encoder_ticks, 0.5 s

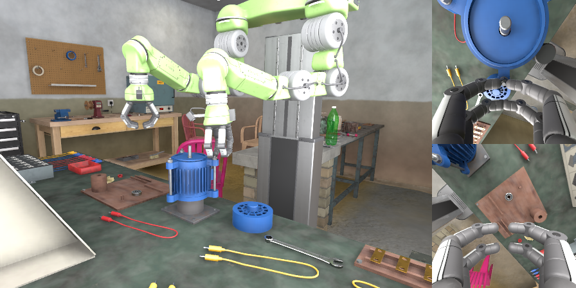R joints 3 -3 79 40 100 165 132, 522 -243 231, -5 -7 -100, 84 -55 0, 14, tips 19 -15 131, 18 15 130, -18 15 130, -18 -15 131. L joints -18 -15 88 32 50 -140 95, 483 83 173, -4 8 -100, -91 -42 0, 6, tips 18 10 131, 18 -12 131, -18 -5 129, -18 5 129. Torso joints 809. Base. Camera 1076 573 356, -75 -64 -18, -65 76 1
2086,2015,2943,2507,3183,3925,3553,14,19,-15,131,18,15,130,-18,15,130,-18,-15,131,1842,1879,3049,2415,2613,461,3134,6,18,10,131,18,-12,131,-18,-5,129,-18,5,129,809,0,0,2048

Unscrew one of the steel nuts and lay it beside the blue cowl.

2086,2016,2937,2510,3184,3925,3553,14,19,-15,131,18,15,131,-18,15,131,-18,-15,131,1848,1883,3060,2389,2679,450,3854,0,18,-4,120,18,9,116,-18,12,116,-18,-12,116,810,0,0,2048
